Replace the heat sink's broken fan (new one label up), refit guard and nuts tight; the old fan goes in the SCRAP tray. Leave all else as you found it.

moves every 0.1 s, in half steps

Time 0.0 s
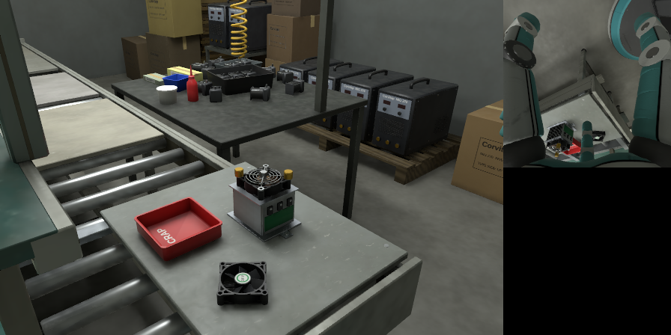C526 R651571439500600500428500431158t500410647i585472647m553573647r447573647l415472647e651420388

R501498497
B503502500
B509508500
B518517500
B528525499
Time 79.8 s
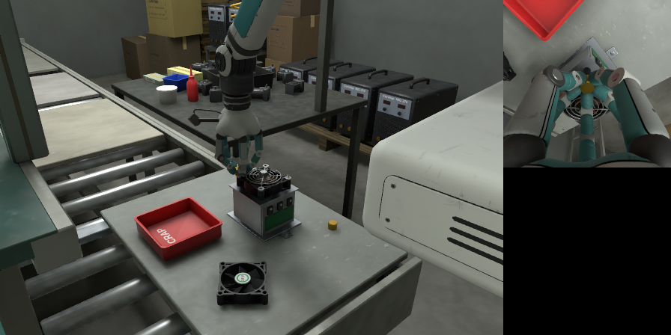C526 R495603463500600501577500564016t500484646i515496647m509513646r490513646l485494646e536469402

R502496499500396500500
R502496499500396500500i487502493
R502496499500398500500
R502496499500398500500
R502496499500396500500
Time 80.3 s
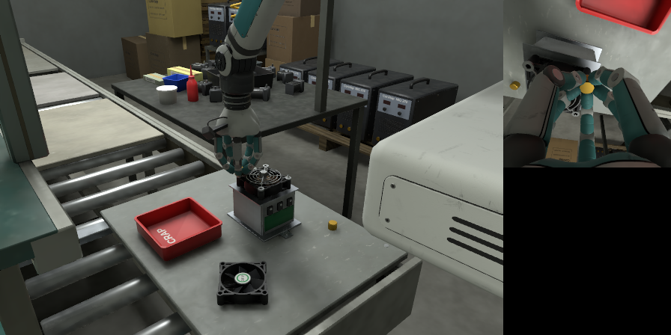C526 R495603463500600500500500600016t500484646i515496647m509513646r490513646l485494646e536469402

R502496499500396500500l511506493
R502496499500396500500
R502496499500396500500
R502496499500398500500
R502496499500398500500
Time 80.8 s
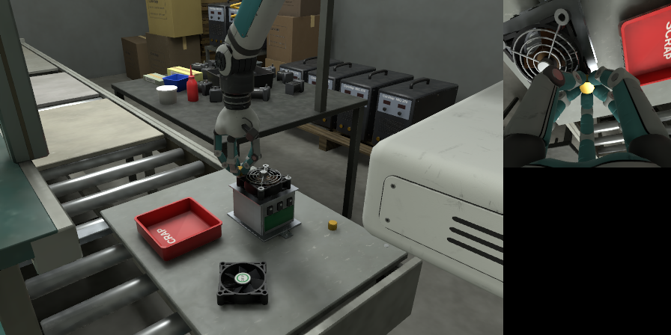C526 R495603463500600500412500548016t500484646i515496647m509513646r490513646l485495646e536469402

R502496499500396500500
R502496499500396500500
R502496499500396500500
R502496499500396500500
R502496499501396502500i486502492m494489493
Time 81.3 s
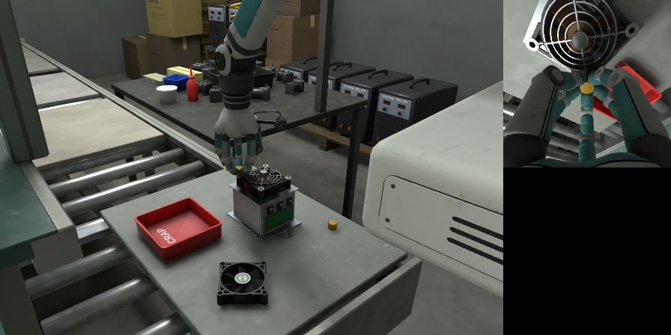C526 R495603463500600499411500454016t500484646i515495647m509513646r491513646l485495646e536469402

R501498497501398502500
R502498499500398500500
R502498499500396500500
R502498499500396500500
R502496499500398500500
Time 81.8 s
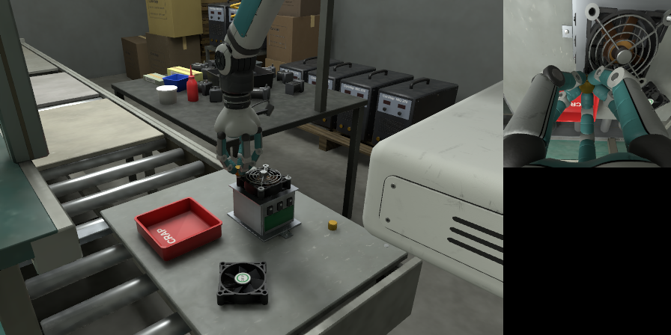C526 R495603463500600500489500401016t500484646i515495647m510512646r491513646l485495646e536469402

R501492497500404500500
R501492497501440502500
R504496499501478502500
hold
hold
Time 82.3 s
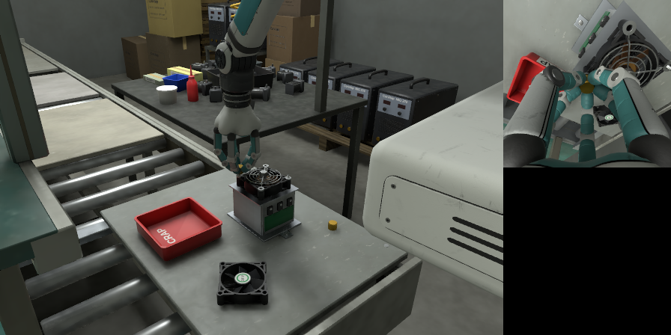C526 R495602463500600500535500406016t500484646i515495647m510512646r491513646l485495646e536468402

R501482497500502500500
R505466491m493490494r505490495l511504494
R519458471500504500500
R532462446500506500500
R546474426500510500500
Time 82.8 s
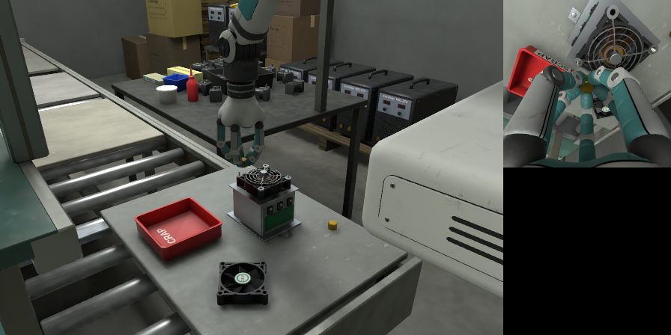C526 R498595457500600500532500405016t500484646i515495647m509512646r490513646l485495646e538458398

R553490412500512500500
R555504407499512498500
R555514407499512498500
R556524409498514501500
R555530411498514501500
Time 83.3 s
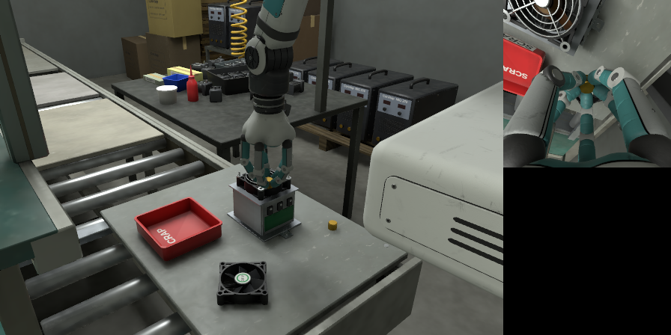C526 R511596434500600500522500402016t500484646i515495647m509512646r490513646l485495646e542445391

R554540414500512500500i487503493m492491493r507491494
R551550417499512498500
R547562423497514499500
R541570432500514500500
R533580443500512500500
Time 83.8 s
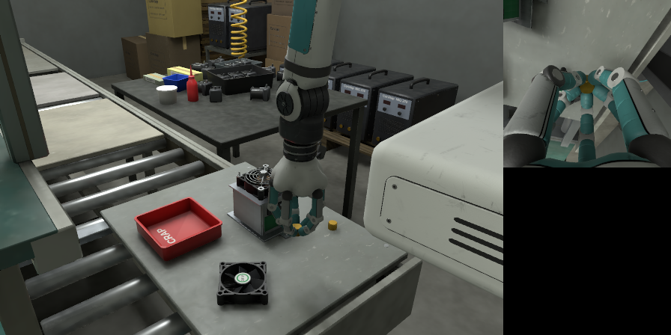C526 R526612410500600500508500400016t500484646i515495647m509513646r490513646l485495646e539450393

R525586455500512500500
R517580474500510500500
R512568487500506500500
R507550495
R503534497
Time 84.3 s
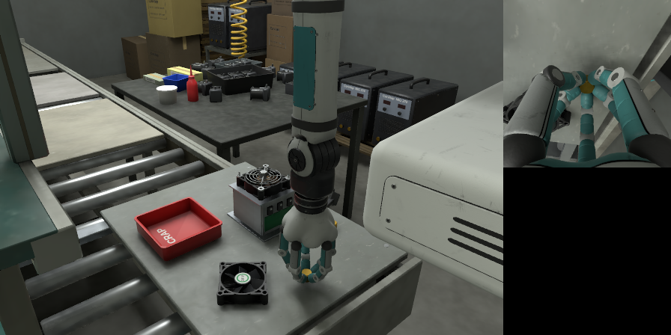C526 R530632404501600499500499400016t500484646i515495647m509513646r490513646l485495646e533468400

R502516499m494490494r506490494
R502504499
hold
hold
hold
R502498499501502502500t500506497i490502495m495493496r505493496l508504496
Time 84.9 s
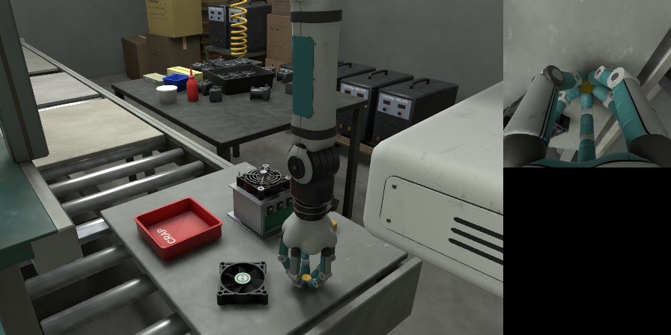C526 R530635403501600500500500400016t500484646i515495647m509512646r490513646l485495646e532470400

R502498499501504502500t500502499i496501498m498497498r502497498l503501498
Rt500499500i501500500m500501500r500501500l499500500
hold
R502498499t500499500m501501500r499501500l499500500
R502496499i501499500
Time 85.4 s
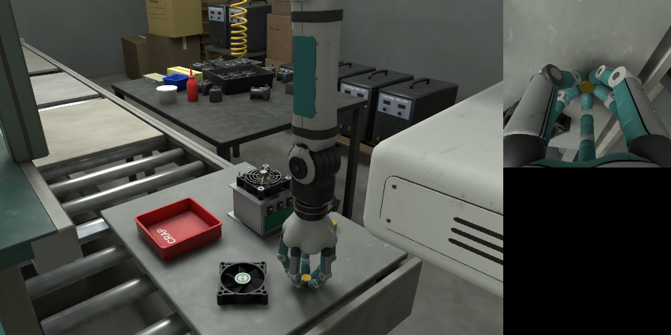C526 R530634404500600500499500400019t500482647i517495647m510514647r489514647l483494647e532470400

R502484499t500497500i503499500m502502500r498502500l497499500
R502472499t500496500i504498500m502503500r498503500
R501460502t500497500l497499500
R497448510500504500500
R493434526500508500500m501501500
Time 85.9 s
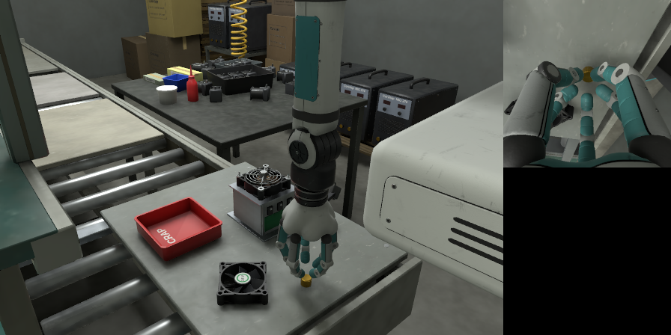C526 R529628404500600500498500400026t500479647i520493647m512517647r487517647l480493647e535462398

R486422546500512500500l499500500
R480422562500514500500
R475428572500516500500t500499500
R474436580499518498500
R472442585500518500500
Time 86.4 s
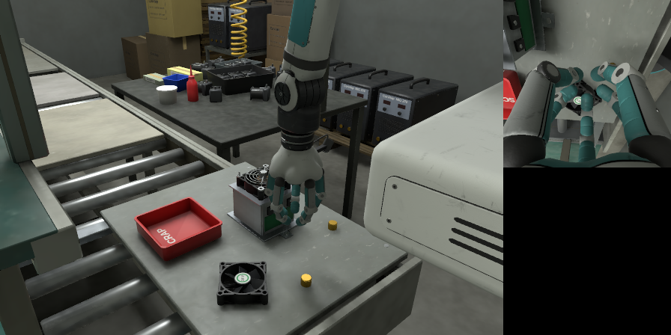C526 R523606422500600500484500401028t500478647i521493647m513517647r487518647l479493647e542448393

R470448587500518500500
R471454589500518500500
R469462594500518500500
R469472594500518500500
R469486590500518500500
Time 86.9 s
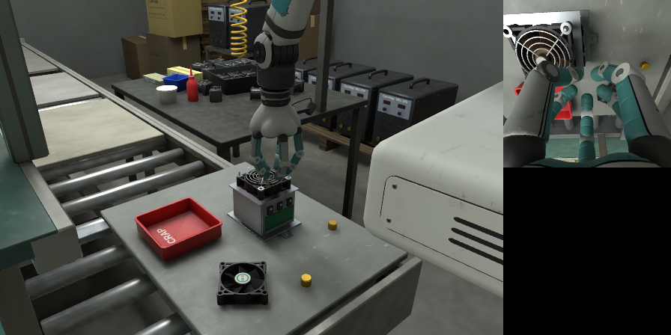C526 R514595447500600500467500406028t500478647i521493647m513517647r487518647l479493647e545450396

R473504582500516500500
R482526557501512502500
R489542532503506501500
R497542514
R501532502
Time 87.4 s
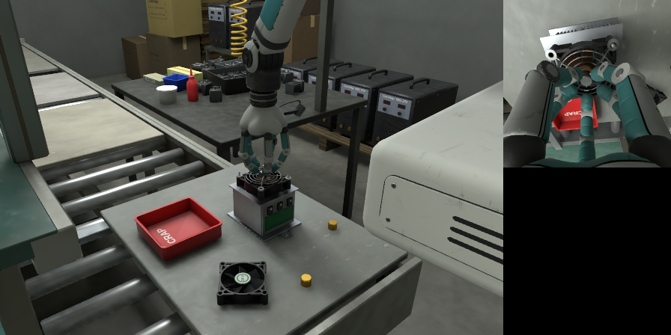C526 R509601461500600500458500409028t500478647i521493647m513517647r487518647l479493647e542462403

R502516499
hold
Ri501500500
hold
Rt500502500i499500500m499498500r501498500l502501500
Rt500505500i497501501m497496500r503496500l505502500
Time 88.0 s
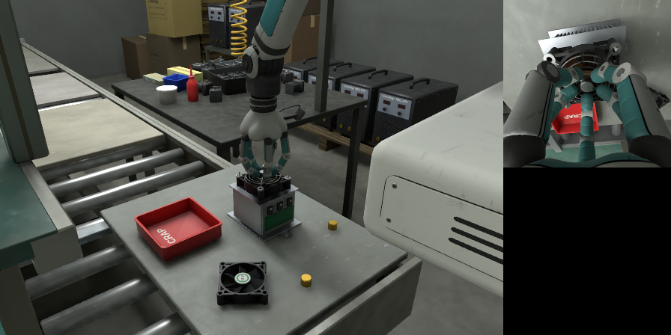C526 R509604461501600500459500409026t500479647i520494646m512517647r487517647l480494647e542464404

Rr503496500
Rt500505500i497501501m497496500r503496500l505502500
Rt500505500i496501501m497496500r504495500l505502500
Rt500505500i496501501m497496500r501499500l505502500
Rt500505500i496501500m499499499l501500499
